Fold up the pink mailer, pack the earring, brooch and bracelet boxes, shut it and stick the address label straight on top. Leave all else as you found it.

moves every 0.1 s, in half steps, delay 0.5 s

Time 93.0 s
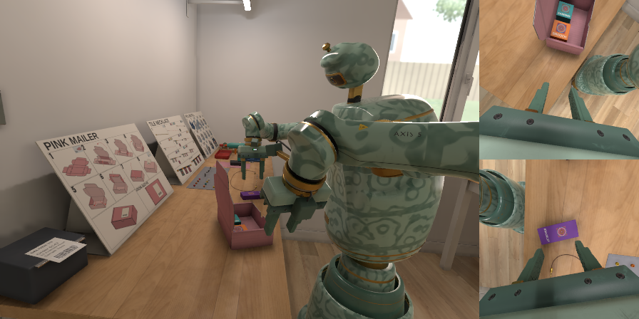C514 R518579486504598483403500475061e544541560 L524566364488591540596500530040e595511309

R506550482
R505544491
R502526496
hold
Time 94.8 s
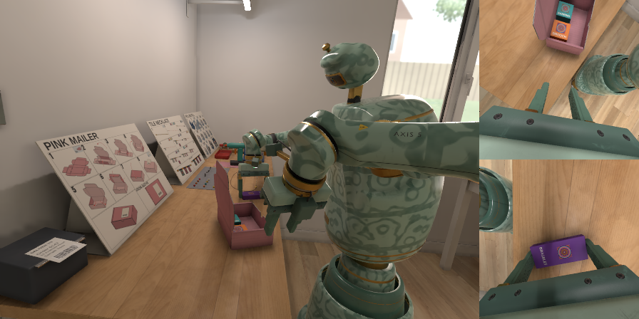C514 R519594479505598483403501476093e544552554 L524566365488591540596500530040e595511309

R494494396499562498500e444466404
R493502391500560500500e450468393
R495506390498560501500e459472388
R495506390498560501500e468472383
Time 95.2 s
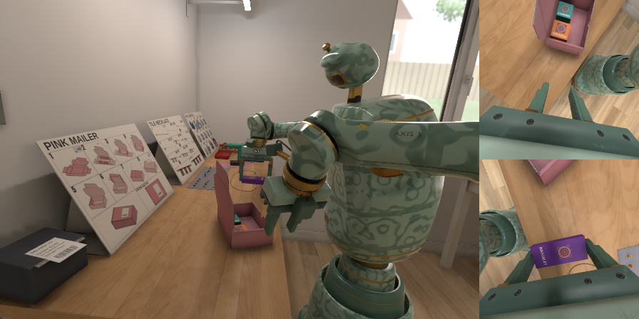C514 R519576472496598483402500519093e537538553 L524565365488591540596500530040e595511309

R495506390497558500500
R493508391497558500500
R494506393498558501500
R495506397498554501500
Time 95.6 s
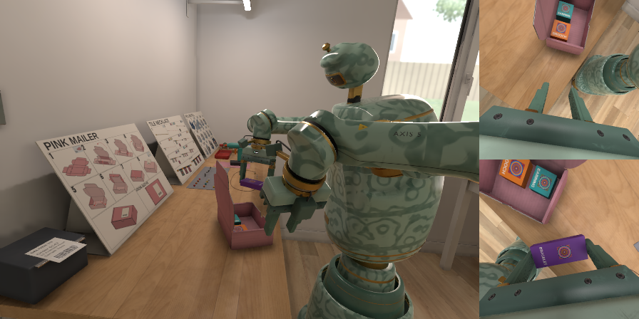C514 R517575451490599487419500559093e526529534 L524565364488591540596500530040e595511309

R498502434498534501500
R500500474
hold
hold
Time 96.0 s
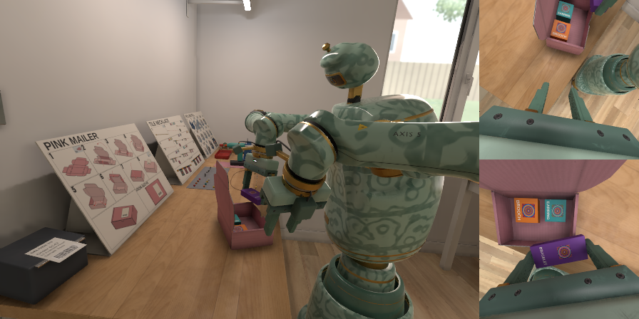C514 R516577429485599492451500587093e520523509 L524566365488591540596500529040e595511309

hold
hold
R498526501e498528501
R496552501
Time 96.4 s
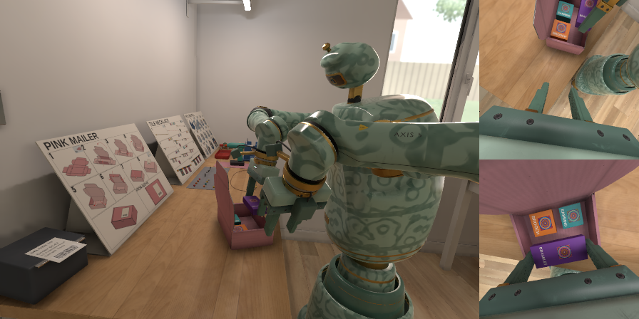C514 R515577418483598495470500595093e522519493 L524566364488591540596500529040e595511309

R497560500
R499552498
R501546502
R501540502
